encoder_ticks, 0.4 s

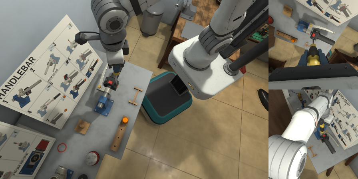R joints 9 17 99 1 67 -168, 542 -74 281, -7 3 -100, -37 -93 0, 31. Torso joints 497. Camera 685 174 745, -30 -26 -92, -85 52 13
2152,2247,3178,2061,2813,137,31,497

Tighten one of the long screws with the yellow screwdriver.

2152,2247,3182,2061,2810,137,0,497
